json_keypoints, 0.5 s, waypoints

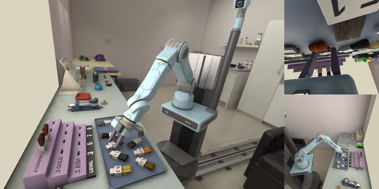R 716 79 801, 56 -1 -83, 3 100 0, 37. Base. Camera 983 475 1215, -66 -66 -35, -73 68 9
{"arm": {"points": [648.9, 81.1, 900.7, 714.9, 50.8, 801.0, 716.6, 107.8, 801.2]}, "base": [0.0, 0.0, 0.000]}

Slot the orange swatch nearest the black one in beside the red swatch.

{"arm": {"points": [648.9, 81.1, 900.8, 715.1, 59.3, 801.1, 716.3, 99.3, 801.3]}}
